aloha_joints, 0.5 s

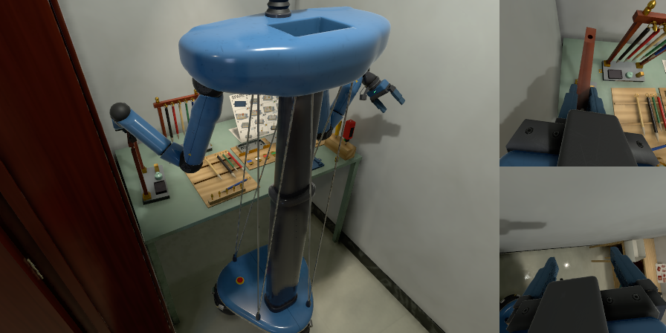R joints 80 10 133 -45 -107 -32, -2 -636 1222, -61 -47 -64, -71 -3 70, 94. L joints 46 13 119 36 -99 -38, 498 466 1165, 70 -10 -71, -15 -99 0, 21. Torso joints 822. Base. Camera -793 554 1851, 69 -38 -61, -49 -87 -1
[0.805, 0.222, 2.072, 0.622, -1.732, -0.670, 0.23, 1.404, 0.173, 2.318, -0.788, -1.868, -0.554, 1.00, 0.822, 0.000, 0.000, 0.000]

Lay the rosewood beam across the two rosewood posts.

[0.804, 0.184, 2.036, 0.616, -1.671, -0.712, 0.00, 1.405, 0.173, 2.317, -0.788, -1.867, -0.554, 1.00, 0.822, 0.000, 0.000, 0.000]
